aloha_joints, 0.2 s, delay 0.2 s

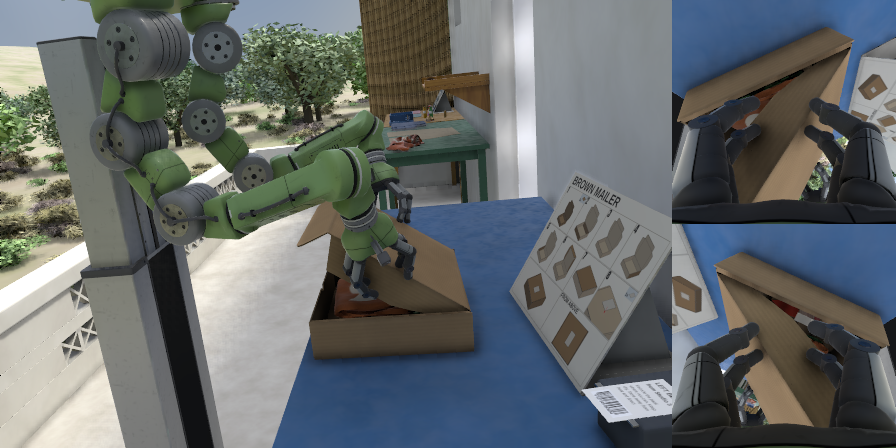R joints 16 -26 49 85 164 129 -75, 441 -174 161, 18 45 -87, -90 -28 -33, 53, tips 18 -35 146, 18 35 146, -18 35 146, -18 -34 146. L joints 19 -20 41 89 80 -134 -161, 442 193 161, 18 -45 -87, 90 -28 33, 54, tips 19 35 146, 18 -35 147, -18 -36 147, -18 34 146. Torso joints 826. Base. Camera 500 -1163 544, -14 95 -26, 99 11 -12
[0.332, -0.353, 0.717, 1.552, 1.402, -2.345, -2.805, 0.43, 0.019, 0.035, 0.146, 0.018, -0.035, 0.147, -0.018, -0.036, 0.147, -0.018, 0.034, 0.146, 0.278, -0.449, 0.849, 1.484, 2.857, 2.245, -1.311, 0.42, 0.018, -0.035, 0.146, 0.018, 0.035, 0.146, -0.018, 0.035, 0.146, -0.018, -0.034, 0.146, 0.826, 0.000, 0.000, 0.000]

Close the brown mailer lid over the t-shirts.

[0.337, -0.364, 0.695, 1.536, 1.333, -2.246, -2.902, 0.43, 0.019, 0.035, 0.146, 0.018, -0.035, 0.147, -0.018, -0.030, 0.146, -0.018, 0.032, 0.146, 0.279, -0.388, 0.699, 1.556, 2.882, 2.201, -1.298, 0.43, 0.018, -0.035, 0.146, 0.018, 0.035, 0.146, -0.018, 0.031, 0.146, -0.018, -0.032, 0.147, 0.824, 0.000, 0.000, 0.000]
